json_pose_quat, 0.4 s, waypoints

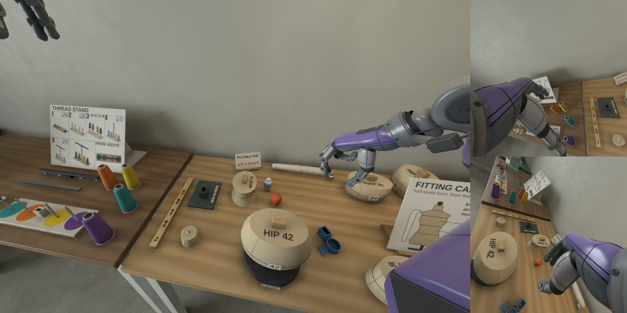R 368 -381 284, 0 0 -100, 94 33 0, 40, tips 15 19 124, 24 74 125, 7 75 125, -10 40 66. L 553 122 565, 0 0 -100, -100 0 0, 96, tips 15 12 123, 23 -106 124, 6 -106 125, -10 -40 66. Base. Camera 179 -33 552, 76 -31 -57, -38 -93 0
{"right": {"position": [0.368, -0.381, 0.284], "rotation": [0.001, -0.577, -0.817, 0.001], "gripper": 0.040, "thumb": [0.015, 0.019, 0.124], "index": [0.024, 0.074, 0.125], "middle": [0.007, 0.075, 0.125], "ring": [-0.010, 0.040, 0.066]}, "left": {"position": [0.553, 0.122, 0.565], "rotation": [0.000, 0.707, -0.707, 0.001], "gripper": 0.096, "thumb": [0.015, 0.012, 0.123], "index": [0.023, -0.106, 0.124], "middle": [0.006, -0.106, 0.125], "ring": [-0.010, -0.040, 0.066]}, "base": [0.000, 0.000, 0.000]}

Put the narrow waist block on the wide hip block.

{"right": {"position": [0.368, -0.381, 0.283], "index": [0.024, 0.075, 0.125]}, "left": {"position": [0.554, 0.122, 0.564], "middle": [0.005, -0.106, 0.125]}, "base": [0.014, 0.009, -0.161]}
